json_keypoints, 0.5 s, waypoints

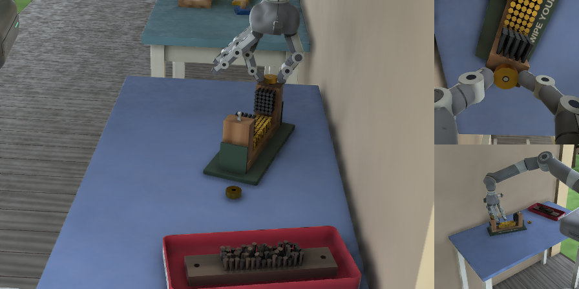R 720 177 151, 0 0 -100, -99 17 0, 28, tips 0 -28 176, 30 125 157, 0 24 179, -30 125 157. Camera 414 -1291 729, 11 88 -46, 99 -11 4
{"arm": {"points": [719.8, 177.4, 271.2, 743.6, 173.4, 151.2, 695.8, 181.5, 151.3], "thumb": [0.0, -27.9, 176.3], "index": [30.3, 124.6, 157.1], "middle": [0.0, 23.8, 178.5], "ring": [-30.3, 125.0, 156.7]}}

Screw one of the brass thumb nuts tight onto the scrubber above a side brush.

{"arm": {"points": [719.0, 177.6, 270.1, 731.4, 169.1, 150.1, 706.3, 186.4, 150.2], "thumb": [0.0, -12.6, 171.4], "index": [30.3, 111.1, 167.8], "middle": [0.0, 2.3, 170.4], "ring": [-30.3, 111.5, 167.6]}}
